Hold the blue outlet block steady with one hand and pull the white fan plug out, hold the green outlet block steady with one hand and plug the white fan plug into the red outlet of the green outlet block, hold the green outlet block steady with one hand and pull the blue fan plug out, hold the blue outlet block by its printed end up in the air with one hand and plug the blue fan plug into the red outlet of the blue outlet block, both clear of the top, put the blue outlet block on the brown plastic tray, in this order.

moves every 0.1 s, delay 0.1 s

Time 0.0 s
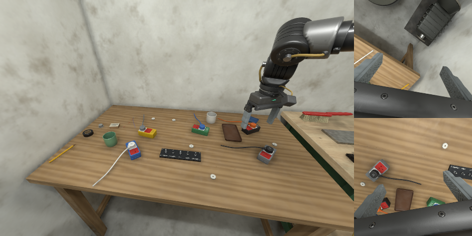C533 R577576357500600500403500474110e611498305 L368565289500600500403500474110e371489226 E485533

hold
B503500496
B509500486
B519500471
R501502502 L501501504 B528499457
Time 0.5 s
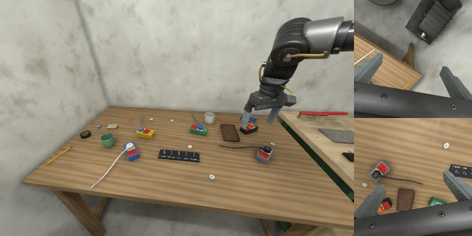C533 R577576357500600500403500474110e611498306 L368564289500600500403500474110e371489227 E485533

B536498444
R502502503 B543497434
L502499502 B548497428
B550497425
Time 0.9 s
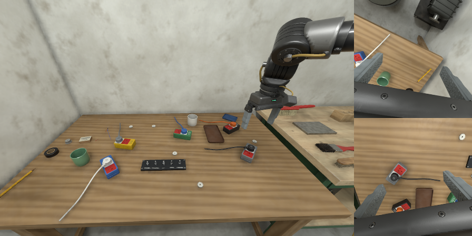C533 R577576357500600500403500474110e611498304 L368565290500600500403500474110e372489226 E485533

R501500500 B551496423
B551496422
B547497429
L501499500 B542497437
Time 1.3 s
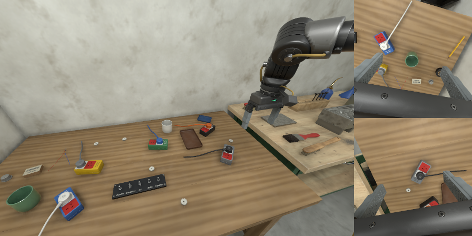C533 R577576356500600500403500474110e611498304 L368565290500600499403500474110e372489226 E485533

B536498447
B527499460
L500499496 B518499475
R498498497 B508499486
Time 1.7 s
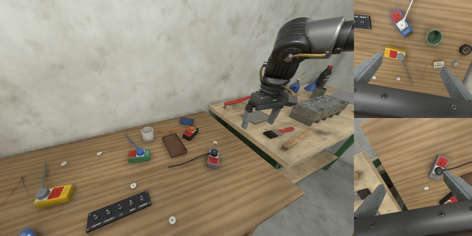C533 R577577356500600500403500474110e611498304 L368565289500600499403500474110e372488224 E485533

R498498498 L499499495
hold
hold
hold
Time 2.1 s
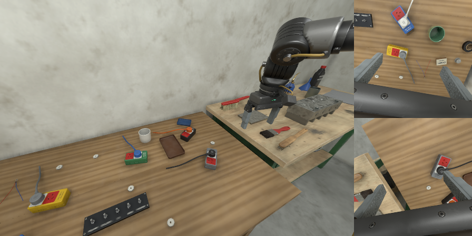C533 R577576357500600500403500474110e611498305 L368564289500600500403500474110e371489226 E485533

hold
B500500500 E507503
E530513
E562527
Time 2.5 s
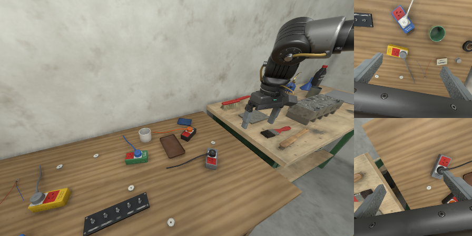C534 R584576352500600500402500480110e615497298 L372564297500600500402500480110e371488233 E488534

E593541
E609548
E605546
E579535
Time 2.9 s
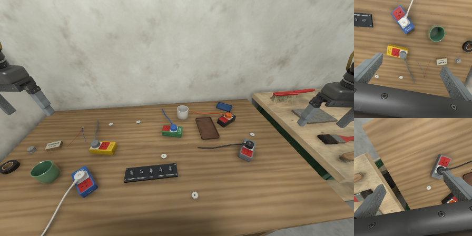C545 R627572309500600500402500522110e633494247 L410560345500600500402500522110e384484287 E512545

hold
hold
hold
hold
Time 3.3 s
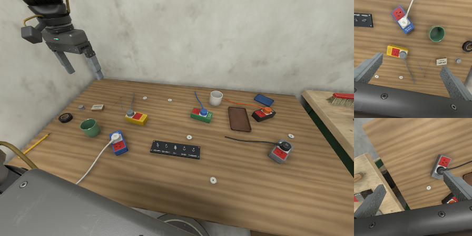C548 R635571295500600500405500532110e634493233 L423559354500600500405500532110e391483300 E519547

hold
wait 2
R502498499502499502468 L496499500501502501468
R506497499506498504500e505502483 L490497501503505502500
R511495497512496507500e511507467 L482494501506509504500
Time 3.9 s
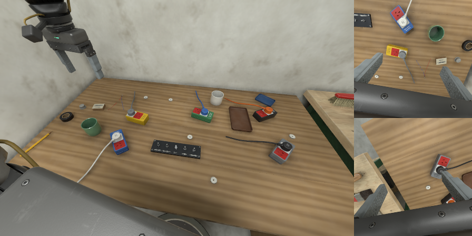C548 R636570295497600503405496531090e635493229 L422559354499600501406499535109e391483298 E519547

R515492494517495510500 L475491501509513505500
R519490492524492513500 L468487500512519507500
R522490493529490513500 L464484500513523509500
R521492495532488512500 L463481498514525510500e480499462
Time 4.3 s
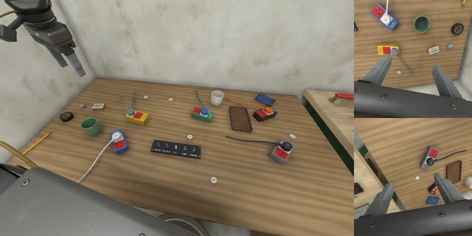C548 R643567293479592533405473515078e645507207 L409554355493598518419484556078e384483289 E519547

R518494499533488511500 L466480496513525511500e482498457
R514496503534487508500 L468479495513526511500e480503456
R510497507535487506500 L471479493513526511500
R504497512535486503500 L475479491513526510500
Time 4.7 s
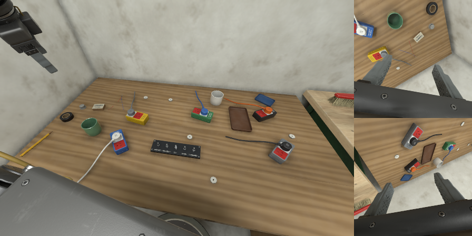C548 R649565293460564566409462481078e654540192 L396546353489591539448461576078e374485271 E519547

R500497516536487501500 L478480489513526510500
R495496522536487499500e499565507 L481482487513526510500
R491495526535487497500 L485483485513526510500e477529456
R485492530535488494500 L488485484514525509500e481530454
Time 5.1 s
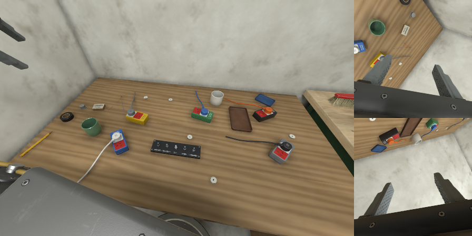C548 R648563302445527579416481449078e654567194 L388538348496581559484441579078e363497254 E519547

R480489533535489492500 L491487483515526509500e480537457
R475487537534490490500 L495490483516526509500
R470484540534490488500 L498494484516527509500
R464482542534491486500 L501498486517527509500
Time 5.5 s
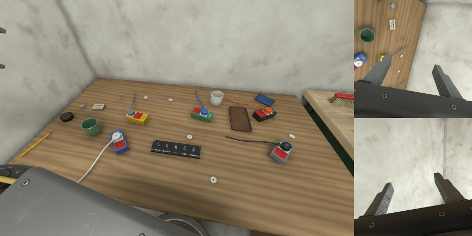C548 R638558316434496575426521436078e653578206 L386534341512566574520425563078e354515239 E519547

R459481543533492484500 L504500487519528510500
R455481541532493482500 L509503489521527510500
R451482539531494481500 L513506491522528511500
R448484537530496479500 L518510496522528511500
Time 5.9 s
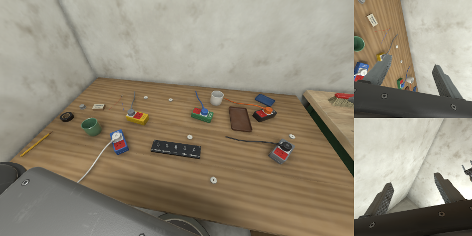C548 R617550335422481560447570452078e652583229 L390536336538544581553417520078e348542233 E519547

R447487535529497478500 L521513500522527512500
R445491532529497477500 L527516504523527513500
R445496529527498477500 L532518507523527513500
R445501526526498476500 L538521511523527514500
